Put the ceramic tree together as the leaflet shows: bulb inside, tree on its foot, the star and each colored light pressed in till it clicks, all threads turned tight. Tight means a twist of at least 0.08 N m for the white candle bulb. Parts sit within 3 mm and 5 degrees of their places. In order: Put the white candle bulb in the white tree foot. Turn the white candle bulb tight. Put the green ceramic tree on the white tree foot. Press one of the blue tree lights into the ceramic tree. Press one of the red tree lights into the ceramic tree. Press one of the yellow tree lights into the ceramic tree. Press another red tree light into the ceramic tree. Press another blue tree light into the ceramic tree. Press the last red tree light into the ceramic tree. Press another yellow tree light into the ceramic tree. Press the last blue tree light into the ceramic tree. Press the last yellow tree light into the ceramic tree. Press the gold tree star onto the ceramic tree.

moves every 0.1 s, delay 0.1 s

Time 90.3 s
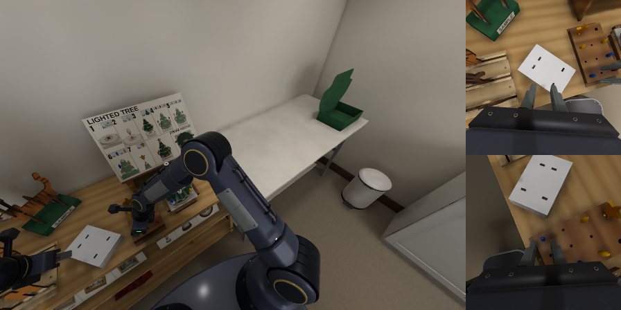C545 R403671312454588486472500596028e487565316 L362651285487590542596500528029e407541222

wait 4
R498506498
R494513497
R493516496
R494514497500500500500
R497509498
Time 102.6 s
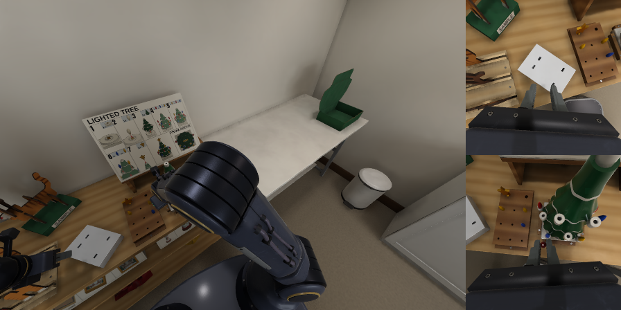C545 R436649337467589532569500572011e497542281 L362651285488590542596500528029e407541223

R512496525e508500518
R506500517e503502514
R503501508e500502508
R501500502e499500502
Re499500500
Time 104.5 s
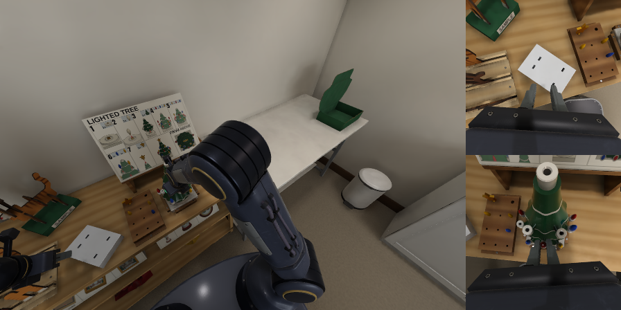C545 R442650348467589532569499572011e500542290 L362651285487590542596500528029e407541222

R502507499
R502508499
R502508499
hold
R502504499
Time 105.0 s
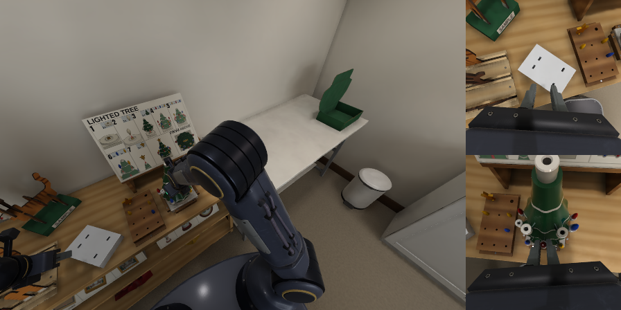C545 R441652348467588533569500572011e499543291 L362651285487590542596500528029e407541223

hold
hold
R502503499
R502501499500500500514
hold
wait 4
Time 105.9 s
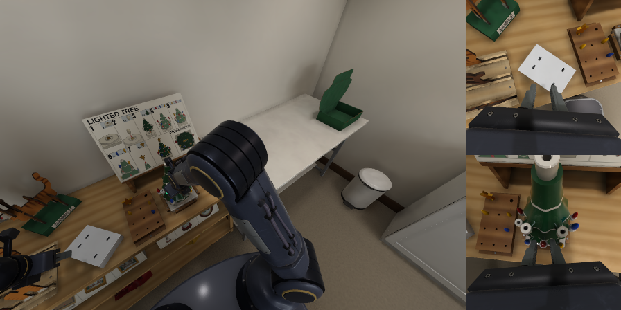C545 R442652348467589533569500572025e499543291 L362651285487590542596500528029e407541222

R502498500 L502500500
R504492497 L504502506500502500500
R507486495 L507504513500505500500
R514480495500498500500 L511507522500509500500
R522479498499496500503 L514509529500512500500
R534482505499494500500 L516510533500515500500
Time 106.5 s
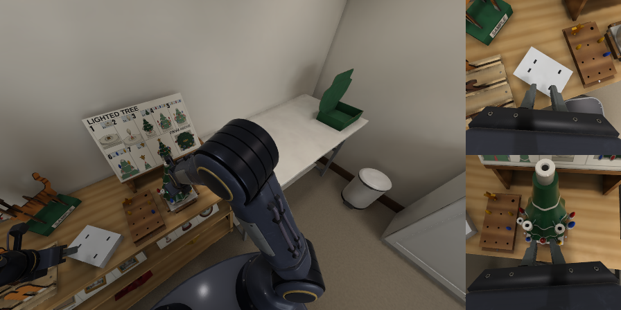C545 R445647347466589532569499573025e504540289 L364653290490590543598500521029e404542225

R544488512500492500500 L516511534500517500500
R548493516500490500500 L516511532500517501500
R551495519500489499500 L516510532500518501500
R550497519500489499500 L516510532501518500500
R550498519499488499500e542503515 L516511531501518500500
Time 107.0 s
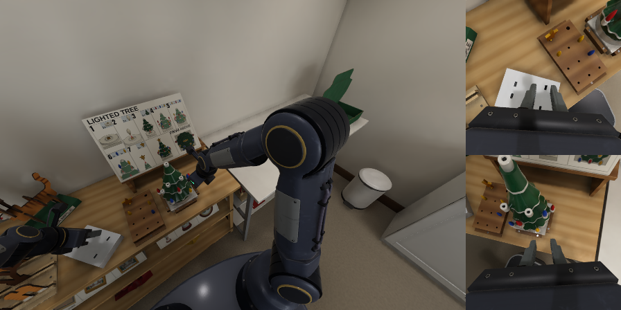C545 R466641353462589526557500582028e529535297 L372659307503590543600501492029e393549233

R549499520499488500500 L515511530500517500500
R548499520500489500500 L515511530500517500500
R547499519500490500500 L515514529500516500500
R541499516500491499500 L513515526500513500500
R530499511500493499500 L510512520500509500500
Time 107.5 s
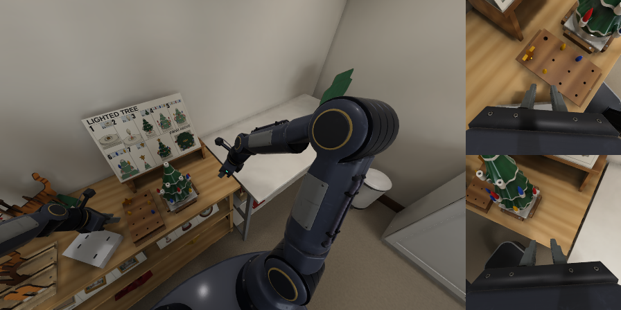C545 R491641363458589517539500592028e548537303 L379666324517590540592500461029e384559245

R520500507500495500500 L507509513501506500500
R510500503 L504505506501503500500
L501501501
hold
hold
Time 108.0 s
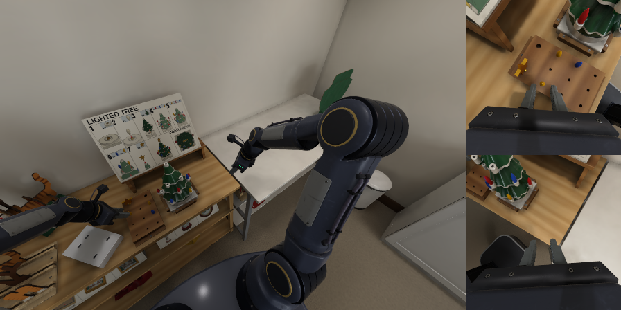C545 R500641367457589514532500595028e551538304 L382670330521590539588500452029e382564251

R501499500
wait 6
R500500499
hold
hold
hold
L502506503
L503514506
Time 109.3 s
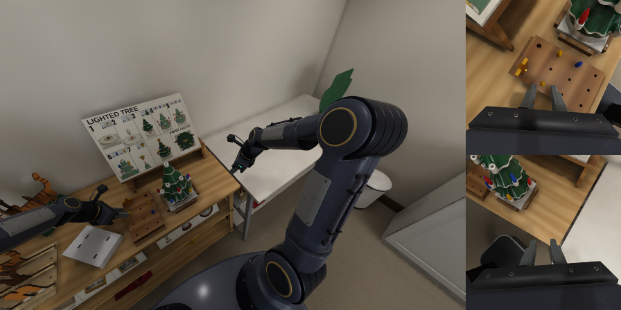C545 R500641367457589514532500595028e551538304 L382670330521590539588500452029e382564251

L504517507
R500499499 L503515506
L503509503
hold
hold
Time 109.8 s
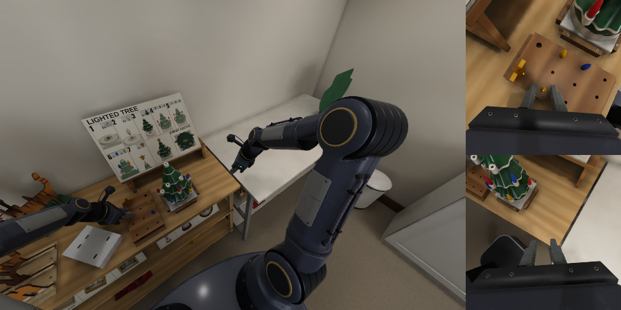C545 R500641367457589514532500595028e551538304 L384677333521590539588500452029e380569255

L500499499500500501472
hold
hold
hold
hold
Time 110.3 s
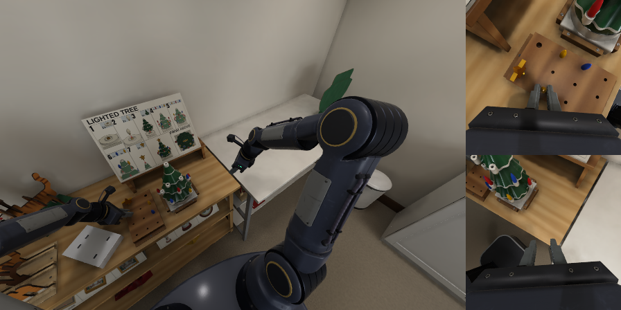C545 R500641367457589514532500595028e551538304 L383677333520590539588501452012e380569256

hold
L501498500
L501492500
L502485500
L507478501
L515474503
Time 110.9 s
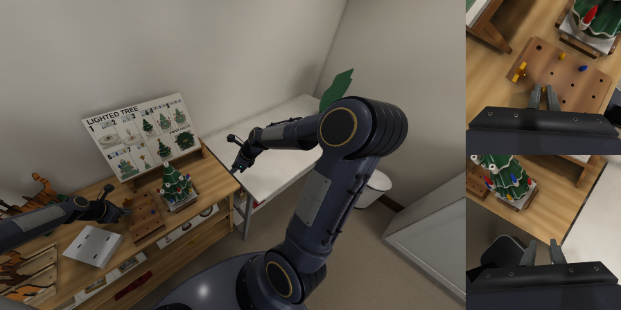C545 R500641367457589514532500595028e551538304 L384673333520590539588501452012e381567255

L525469506
L534466509
L539466510
L542467511500501499500
L543469512
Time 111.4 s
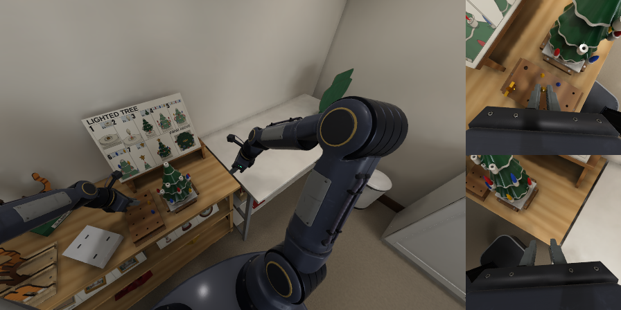C545 R500641367457589514532500595028e551538304 L399657338520590539588501452012e391556254

L544472514
L541479515500500500500
L539486516
L528495513
L518500509
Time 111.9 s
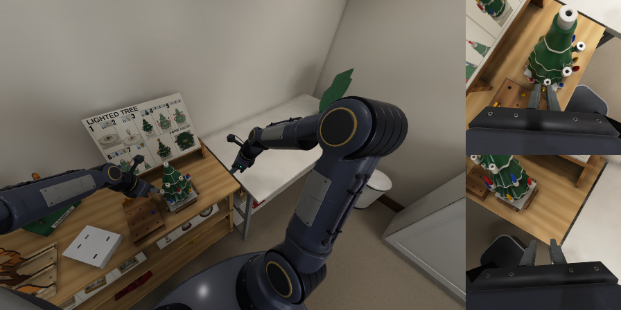C545 R500641367457589514532500595028e551538304 L420646346521590538587501452012e402549258

L509502504
hold
hold
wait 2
L500499500
hold
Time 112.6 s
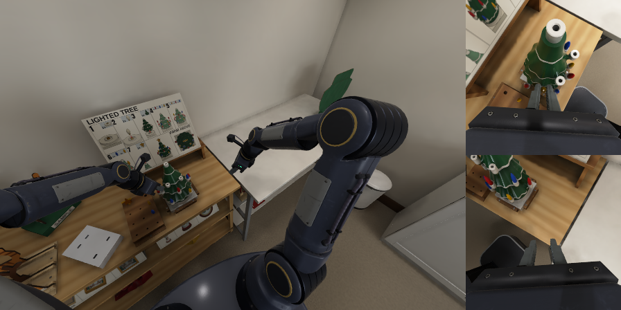C545 R500641367457589514532500595028e551538304 L424647348521590539588500452012e404549261

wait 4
L499500498
hold
hold
hold
L500500499
L499501499
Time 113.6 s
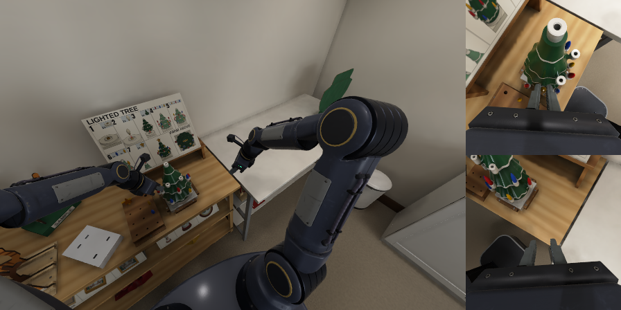C545 R500641367457589514532500595028e551538304 L423647347521590539587500452012e404549261

L498503499
L499504499
L500505499
L501505498
L501505498
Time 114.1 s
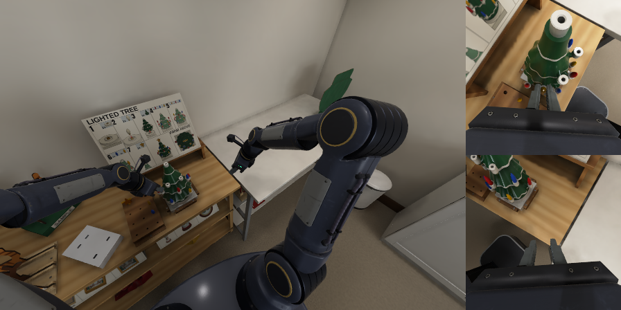C545 R500641367457589514532500595028e551538304 L423649348521590539588500452012e403550262

L500506498
L500507498
L500508498
L500508498
L500507498
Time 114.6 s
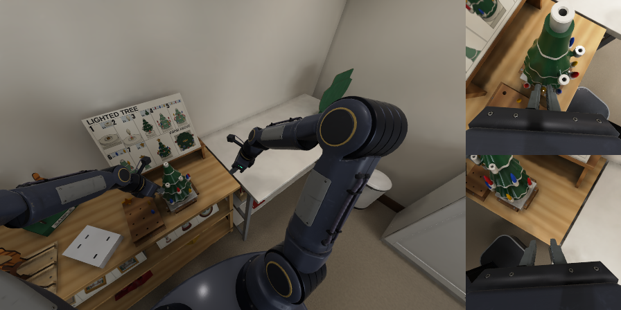C545 R500641367457589514532500595028e551538304 L423651348521589539588501452012e403550263

hold
hold
L500502498
L500501498499500500514
hold
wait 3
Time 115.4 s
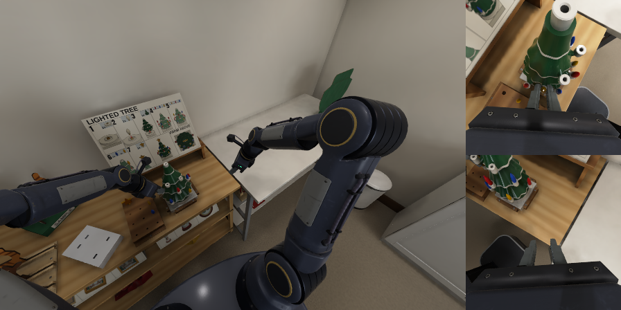C545 R500641367457589514532500595028e551538304 L423652347521590539588500452020e403551263

L501498499
L500497499
L499492496
L497486493
L495482488500497500500
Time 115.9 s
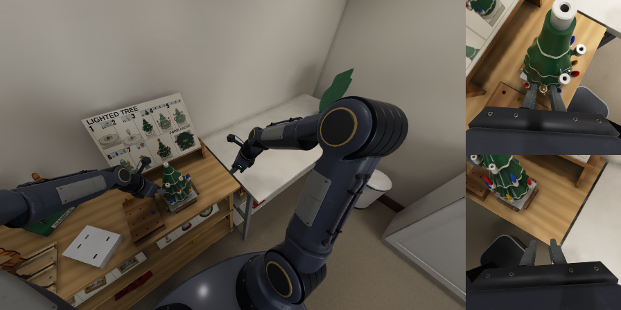C545 R500641367457589514532500595028e551538304 L423651347521590538588500452026e403550262

L494483485500494500503
L493493485500490500500
L493504486500486500500
L493513489500483500500
L492518491499482501500
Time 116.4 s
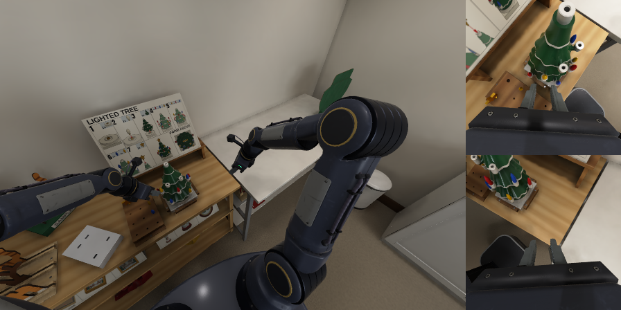C545 R500641367457589514532500595028e551538304 L419646340516590541593500464029e406545255

L490521491499482501500
L490522490500482500500
L489525488500482500500
L489526488500483500500
L489527489499484500500
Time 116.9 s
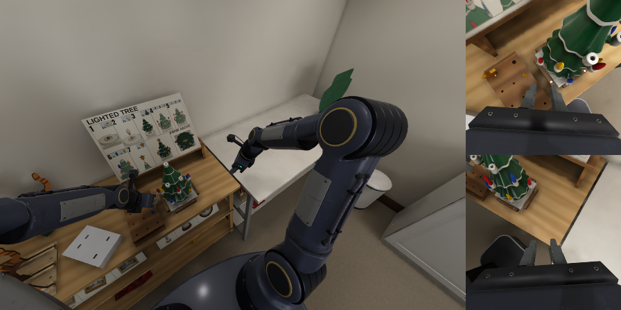C545 R500641367457589514532500595028e551538304 L414657336502590543600500496029e414543261

L490525491499486500500
L492521494500489501500
L494515497500493501500
L497508498
L499503499500499500500
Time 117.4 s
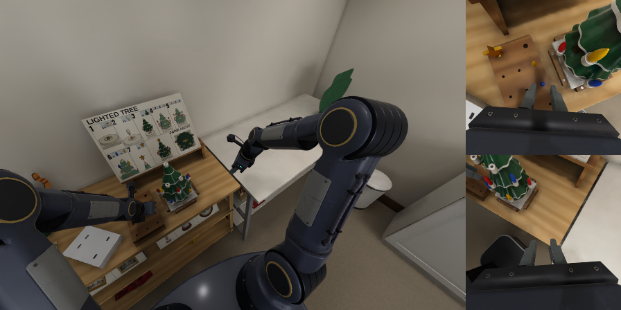C545 R500641367457589514532500595028e551538304 L410669332492591542598501518029e421546272

L500500499
hold
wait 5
L500507502
L499514505
L499517507
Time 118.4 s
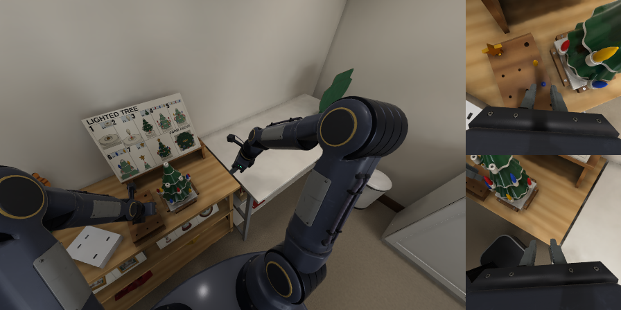C545 R500641367457589514532500595028e551538304 L409671333491591542598501519029e421547274

L499515505
L500509503
hold
hold
L500500499500500500471
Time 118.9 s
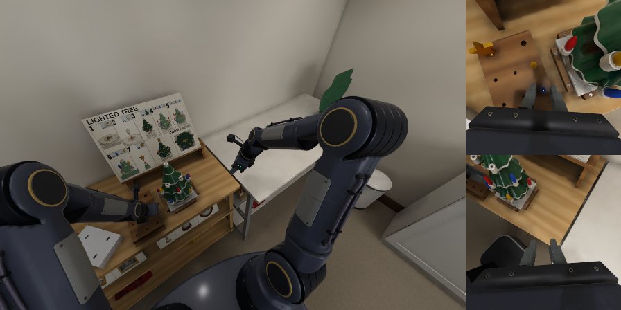C545 R500641367457589514532500595028e551538304 L409677335491591542598501519029e421552280

L500500499
hold
hold
hold
hold
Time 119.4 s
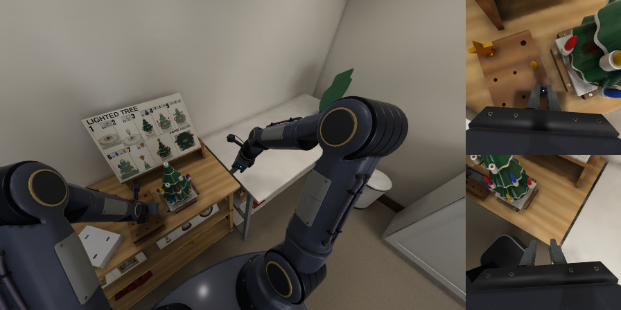C545 R500641367457589514532500595028e551538304 L409677335491591541598501519012e421552281

L500498499
L500492499
L501485499
L503477499
L507471500
L512462502
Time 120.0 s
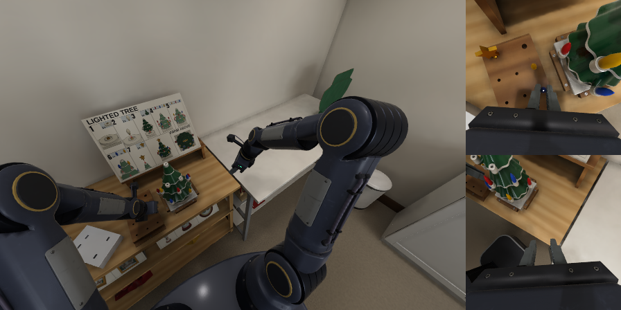C545 R500641367457589514532500595028e551538304 L410672335492591541598501519012e422549276

L517456503
L521453504
L523453505
L525453508
L526456511
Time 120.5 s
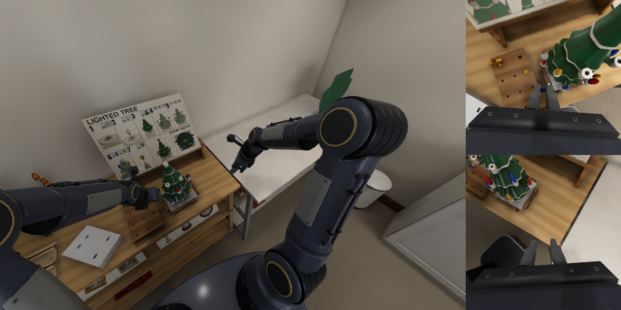C545 R500641367457589514532500595028e551538304 L419650337491591542598501519012e430538261

L526465517
L524477521
L518490520
L512498516
L505501508
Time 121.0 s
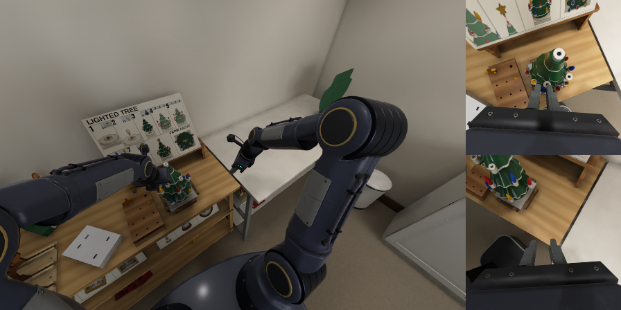C545 R500641367457589514532500595028e551538304 L431634346491591541598501519012e437536258

hold
hold
hold
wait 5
L500500499
L500502499
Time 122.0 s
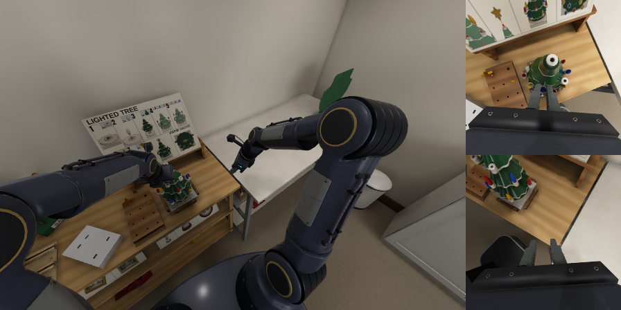C545 R500641367457589514532500595028e551538304 L432635348491591541598501519012e438537260

L499504499
L499505499
L500505499
L501505498
L500505498
